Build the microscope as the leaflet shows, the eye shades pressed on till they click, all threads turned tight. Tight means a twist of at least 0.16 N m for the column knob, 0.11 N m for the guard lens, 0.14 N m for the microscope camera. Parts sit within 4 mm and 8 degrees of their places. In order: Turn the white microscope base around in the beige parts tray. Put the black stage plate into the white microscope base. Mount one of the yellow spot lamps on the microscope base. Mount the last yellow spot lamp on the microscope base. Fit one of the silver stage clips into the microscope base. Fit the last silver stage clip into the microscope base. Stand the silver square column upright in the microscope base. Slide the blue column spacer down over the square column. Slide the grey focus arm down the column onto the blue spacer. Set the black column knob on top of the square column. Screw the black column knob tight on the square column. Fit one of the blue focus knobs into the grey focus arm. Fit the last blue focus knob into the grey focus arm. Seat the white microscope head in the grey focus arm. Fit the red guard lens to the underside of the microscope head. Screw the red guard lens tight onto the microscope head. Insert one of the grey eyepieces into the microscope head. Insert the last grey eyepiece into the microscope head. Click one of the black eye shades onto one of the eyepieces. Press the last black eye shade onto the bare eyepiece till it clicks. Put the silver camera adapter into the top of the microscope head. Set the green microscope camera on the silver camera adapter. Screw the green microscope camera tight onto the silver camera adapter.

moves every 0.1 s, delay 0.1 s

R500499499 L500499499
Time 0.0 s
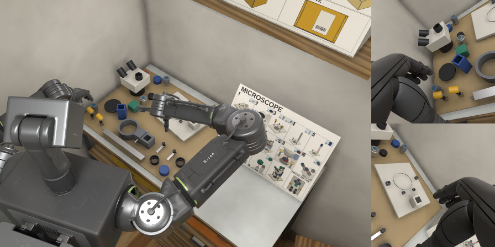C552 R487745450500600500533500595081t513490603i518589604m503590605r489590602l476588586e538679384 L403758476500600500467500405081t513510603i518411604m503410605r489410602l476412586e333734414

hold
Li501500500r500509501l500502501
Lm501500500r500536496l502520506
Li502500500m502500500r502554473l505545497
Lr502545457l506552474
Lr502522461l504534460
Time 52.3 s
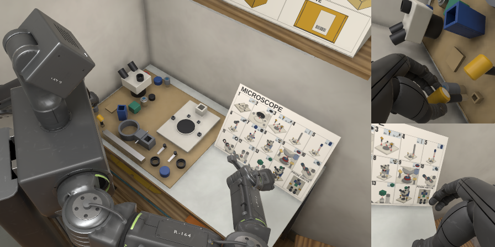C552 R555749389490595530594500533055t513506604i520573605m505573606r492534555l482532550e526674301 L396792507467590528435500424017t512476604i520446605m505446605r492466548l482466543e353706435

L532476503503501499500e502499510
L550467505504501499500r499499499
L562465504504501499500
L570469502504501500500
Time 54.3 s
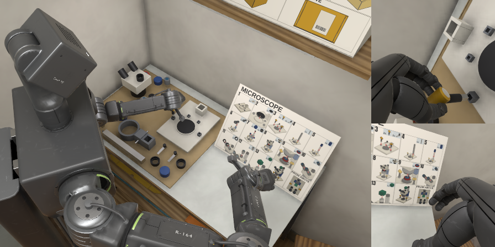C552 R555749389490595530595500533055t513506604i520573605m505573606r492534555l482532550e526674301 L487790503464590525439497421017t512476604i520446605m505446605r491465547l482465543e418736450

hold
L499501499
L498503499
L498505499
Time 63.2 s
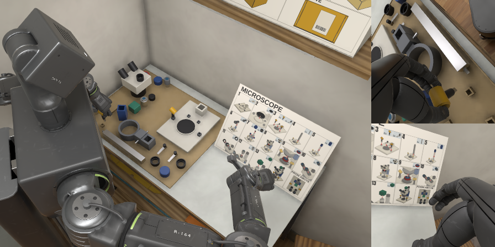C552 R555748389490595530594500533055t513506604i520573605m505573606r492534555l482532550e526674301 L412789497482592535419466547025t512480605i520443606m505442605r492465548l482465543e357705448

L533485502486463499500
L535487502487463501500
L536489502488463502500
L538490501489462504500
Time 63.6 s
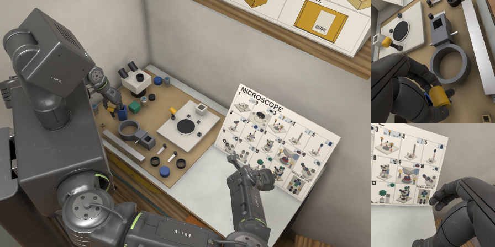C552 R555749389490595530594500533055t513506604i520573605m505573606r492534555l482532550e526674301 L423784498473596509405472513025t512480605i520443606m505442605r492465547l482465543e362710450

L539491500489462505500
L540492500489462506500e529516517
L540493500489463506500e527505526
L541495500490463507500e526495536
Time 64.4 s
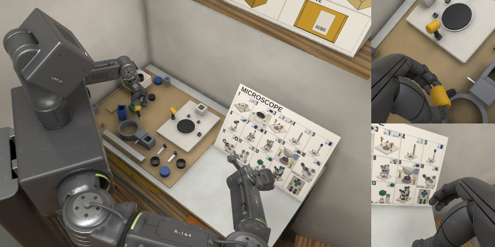C552 R555748389490595529595500533055t513506604i520573605m505573606r492534555l482532550e526674301 L451780496472587459432452445025t512480605i520443606m505442605r492464547l482465543e381714467

L542499496493465510500e542492530
L543500495494464511500e546495524
L544501495494463511500e549498518
L546502494496463512500e553501513
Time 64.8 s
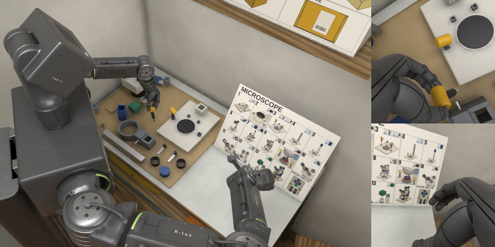C552 R555748389490595529595500533055t513506604i520573605m505573606r492534555l482532550e526674301 L466780494482579442466440428025t512480605i520443606m506442605r492464547l482465543e395711478

L547503492497462512500e556502509
L550504490498462512500e559498508
L551505488500462512500e562492507
L552507486502463512500e567490504
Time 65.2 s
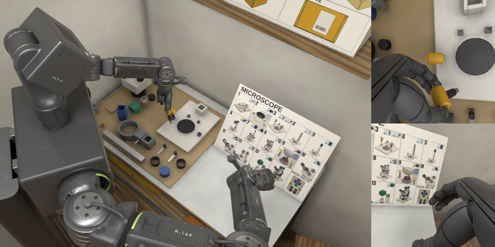C552 R555749389490595529595500533055t513506604i520573605m505573606r492534555l482532550e526674301 L483782491498575434510434425025t512480605i520443606m506442605r492464547l482465543e413711481

L553509485504463513500e570490496
L553510482507465512500e572492487
L551511481510467512500e573494478
L544510481511473510500e564496473
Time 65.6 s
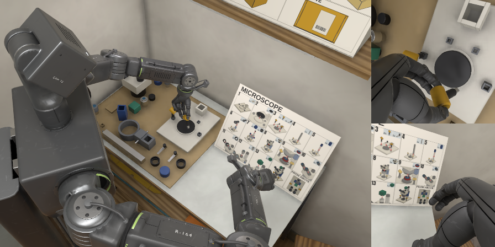C552 R555749389490595529595500533055t513506604i520573605m505573606r492534555l482532550e526674301 L502786486514579440550442435025t512480605i520443606m506442605r492464547l482465543e436708481

L534509484510480507500e553499473
L520505489507489504500
hold
hold
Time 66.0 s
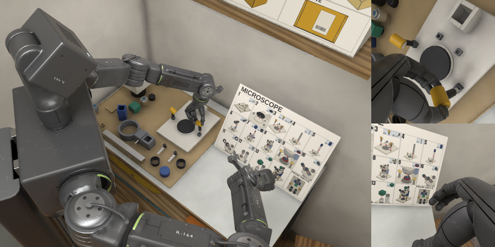C552 R555749389490595530595500533055t513506604i520573605m505573606r492534555l482532550e526674301 L514789481519586453568454443025t512480605i520443606m506442605r492464547l482465543e454707472

hold
L499499499500500500500
hold
hold
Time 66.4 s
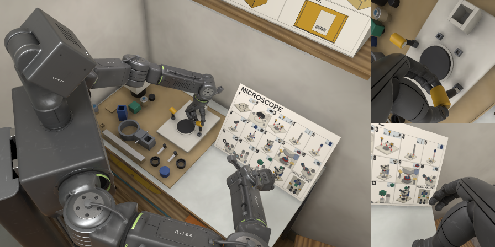C552 R555748389490595530594500533055t513506604i520573605m505573606r492534555l482532550e526674301 L514789481519586453568454443025t512480605i520443606m506442605r492464547l482465543e455707472

hold
L498501498501497502500
L497503498501495504500
L497504498501496505500t503484496m499507497
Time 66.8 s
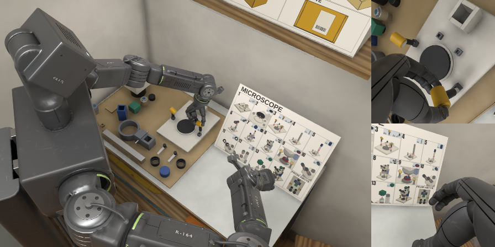C552 R555749389490595530594500533055t513506604i520573605m505573606r492534555l482532550e526674301 L514790481519587454570455444025t512480605i520443606m506442605r492464547l482465543e456707471

L498505499
L499505498
L498506499
L498505499t502486497i499509498m500505499
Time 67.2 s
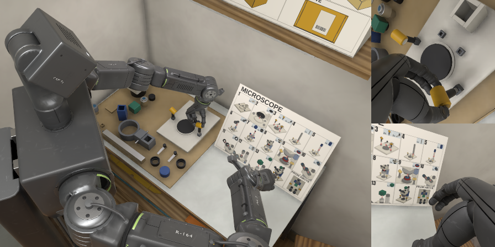C552 R555749389490595530594500533055t513506604i520573605m505573606r492534555l482532550e526674301 L514792481517588455573458446025t513481605i520443606m505443605r492464547l482465543e459707468

L498505499t501488498i499508498m500504499
L499505499
L499505499
L499503499t501488497
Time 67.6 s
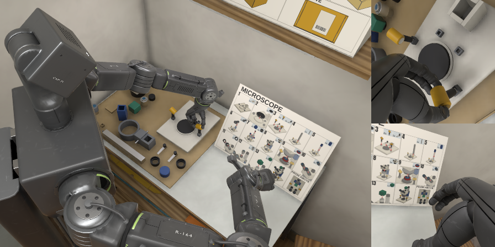C552 R555748389490595530595500533055t513506604i520573605m505573606r492534555l482532550e526674301 L514794481516588455573458446025t513481605i520443606m505442605r492464547l482465543e461708466

L498501499
hold
hold
Lt502486497m500505498
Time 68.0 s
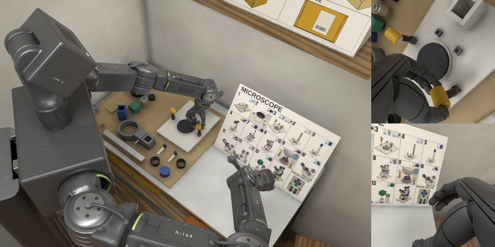C552 R555748389490595530594500533055t513506604i520573605m505573606r492534555l482532550e526674301 L514795481516588455573458446025t512481605i520443606m505442605r492464547l482465543e461708465

Lt502489498i499506499m500504499
Lt501496500i500502500m500501500
Lt500501500i500499500m500499500
Lt500501500i500498500m500498500
Lt500501500i500498500m500498500
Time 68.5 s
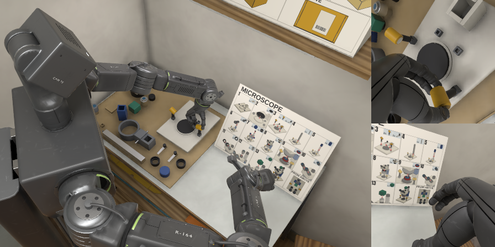C552 R555749389490595530594500533055t513506604i520573605m505573606r492534555l482532550e526674301 L514795481516588455573458446027t512482605i521443606m505442605r492464547l482465543e461708465

Lt500502500i500497500m500497500
Lt500505500i500493500m500494500r500501501l500500501
Li500493499l500501503
Lr500502505l500501502
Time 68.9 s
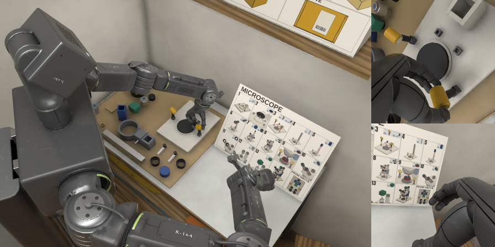C552 R555749389490595530594500533055t513506604i520573605m505573606r492534555l482532550e526674301 L514795481516588455573458446033t512485605i521439606m505438605r492464547l482465543e461708465

Lt501501499r500501504l501502504
L498497500t501500500l500500503
L496487505i499500500r500500502
L494477510500502499500t500496500i499503500m500503500r500500504l500500503e488486523
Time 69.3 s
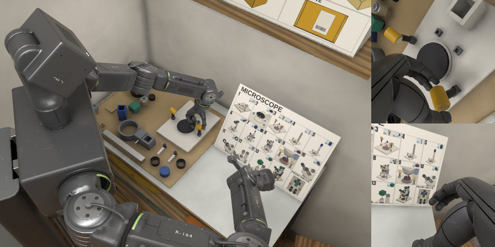C552 R555749389490595530594500533055t513506604i520573605m505573606r492534555l482532550e526674301 L514795481516588455573458446040t513487604i521434605m505435605r492466551l482467547e461708465

L489473512500510497500t500494500i500505500m500505500e479480534
L484477509499520495500i500505500l501501502e475477536
L481483502500529493500t500495500i500505500m500505500e470480533
L481487496501535491500t500499500i499500500m500501500e469483529
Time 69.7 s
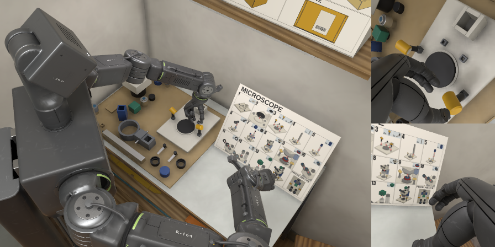C552 R555749389490595530594500533055t513506604i520573605m505573606r492534555l482532550e526674301 L511788484514587454566457439032t513483605i520438605m505439605r492466555l482467550e454703475

L483491490504537490500t500494499i500502500m500503499r500500499l500500499
L485493486506538489500t500499500i500501500m500501500r500501500l500500499
L486496484508537489500t500494499i500504500m500503500r500500499
L487498482508537489500t500501500i500501500m500500501r500500501
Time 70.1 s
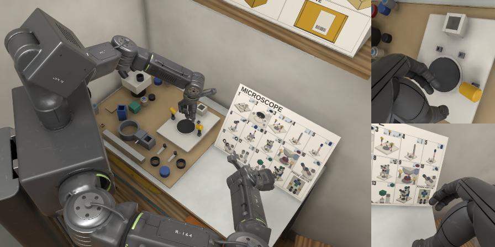C552 R555749389490595530594500533055t513506604i520573605m505573606r492534555l482532550e526674301 L505784482504588453530454416025t513479604i520441605m505442605r492466555l482467550e443697484

L487500480509537489500l500500501
L487502479510537489500
L486504477511537488500
L486507476511537489500
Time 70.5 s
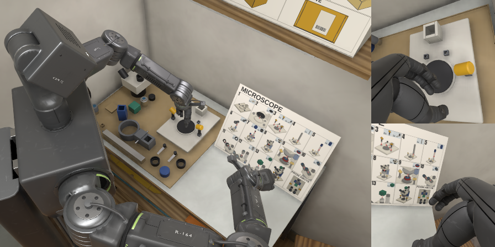C552 R555749389490595530594500533055t513506604i520573605m505573606r492534555l482532550e526674301 L501784477497593463484463408024t513479604i520442605m505442606r492466556l482467550e435695488

L486509475512536489500e486501502
L485512475513536490500
L485515474514536490500
L484519473514536491500
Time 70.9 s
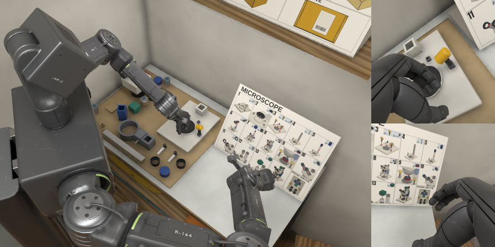C552 R555748389490595530594500533055t513506604i520573605m505573606r492534555l482532550e526674301 L496788469497598479442481421025t513479604i520442605m505442606r492466556l482467550e429696489

L484522473515535492500
L484525475515532493500
L486524479513527494500
L489520484510520496500e501514492
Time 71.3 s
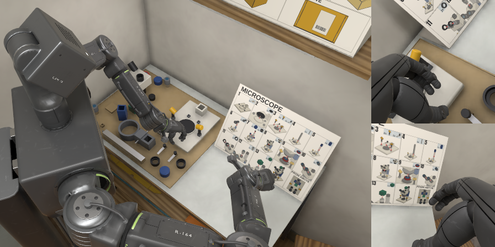C552 R555749389490595530594500533055t513506604i520573605m505573606r492534555l482532550e526674301 L491795461501600497413499450025t513479604i520442605m505442606r492466556l482467550e426701487

L493512489506512497500e503508495
hold
hold
hold
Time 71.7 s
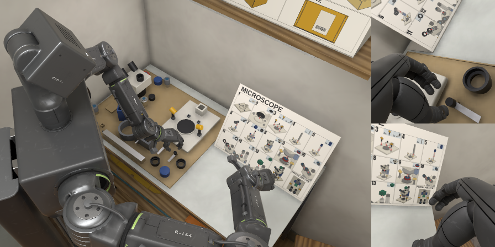C552 R555749389490595530594500533055t513506604i520573605m505573606r492534555l482532550e526674301 L488801457506600505406507467025t513479604i520442605m505442606r492466556l482467550e426705485

L499500500500500500500
L499501500
L501511501501501500500
L502520501502501500500
L502524501
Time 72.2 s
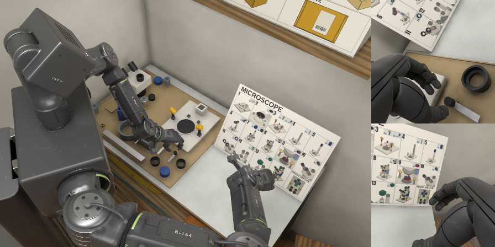C552 R555748389490595530594500533055t513506604i520573605m505573606r492534555l482532550e526674301 L488803457506600506406507468025t513479604i520442605m505442606r492466556l482467550e426705485

L501520501
L500512500
hold
L499501500
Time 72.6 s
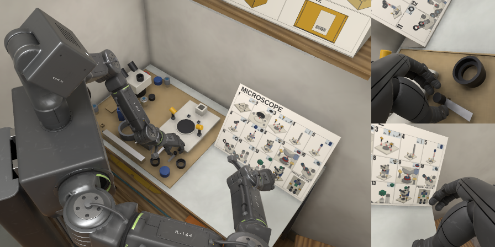C552 R555749389490595530594500533055t513506604i520573605m505573606r492534555l482532550e526674301 L489809458506600507405508468025t513479604i520442605m505442606r492466556l482467550e428710481

Lt500498500i500502500m500503499
Lt500496500i500504500m500506499
Li500504500m500505500
Lt500496500i500504500m500504500
Lt500497500i500504500m500504500
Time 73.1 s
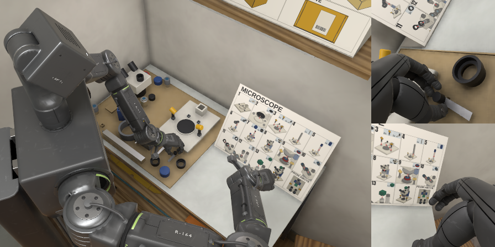C552 R555749389490595530594500533055t513506604i520573605m505573606r492534555l482532550e526674301 L489809458506600507405508468018t513476604i520445605m505447605r492466556l482467550e428710481

Lt500497500i500504500m500505500
Lt500497500i500505500
Lt500496500i500505500m500505500
Li500505500m500505500
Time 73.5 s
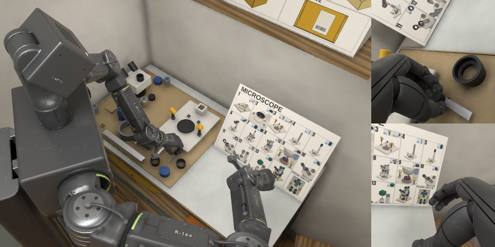C552 R555749389490595530594500533055t513506604i520573605m505573606r492534555l482532550e526674301 L489809458506600507405508468010t513473604i520449605m505451605r492466556l482467550e428710481

Lt499500500i500501500m500501500
Lt500495499i499502499m500501499r500500499l500500499
Lt500493498i499503499m500501498r500500497l501500498
Lm500503499
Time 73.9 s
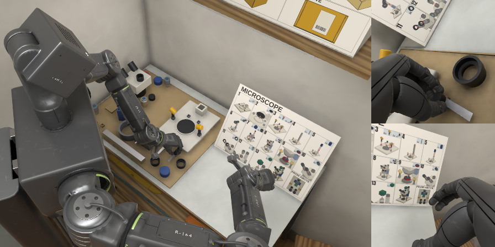C552 R555749389490595530594500533055t513506604i520573605m505573606r492534555l482532550e526674301 L489809458506600507405508468009t513473605i520451606m505453606r492466556l482467550e428710481

Li500504499m500503499l501500498
L499499499r500500498l500500498
L499494499r500500498l500500498
L499488499
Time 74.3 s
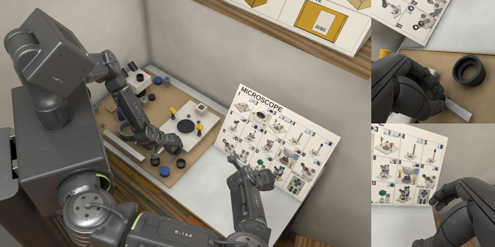C552 R555749389490595530594500533055t513506604i520573605m505573606r492534555l482532550e526674301 L489809458506600507405508468007t513472604i520451606m505453606r492466553l483467548e428710481

L500481500
L500478500t501495499r499499499l500499499
L499483499
L499490499
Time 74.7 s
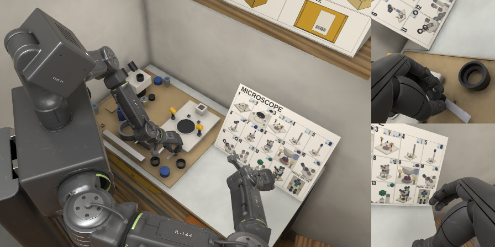C552 R555749389490595530594500533055t513506604i520573605m505573606r492534555l482532550e526674301 L489804458506600507405508468007t512472604i521451606m505453605r492466551l482467546e427707483

hold
hold
hold
L503492516500500501500e502489507
L507485534499499502500e500479512
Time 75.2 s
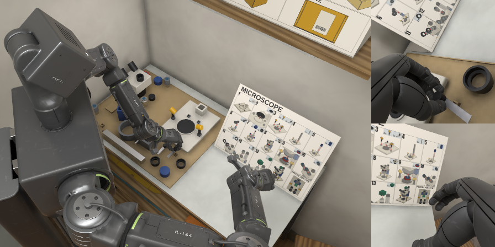C552 R555749389490595530594500533055t513506604i520573605m505573606r492534555l482532550e526674301 L489802458506600507405508468007t513472605i521451606m505453605r491465551l482466546e426706484

L512478553498497503500e499471516
L516478562497495504500e500471515
L525485565496494504500e510478509
L534494562496494503500e524488502
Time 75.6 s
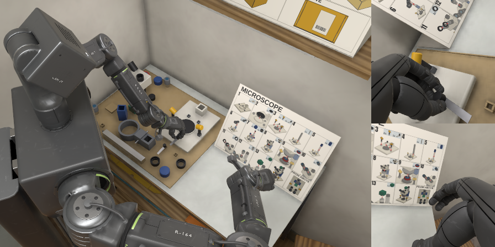C552 R555749389490595530594500533055t513506604i520573605m505573606r492534555l482532550e526674301 L492796472502600505406504466007t513472605i521451606m505454605r491465551l482466546e426698489

L542505554497495502500t502494498i498505498
L545512545498496501500t502493498
L541514534
L533512523499498500500r500499499
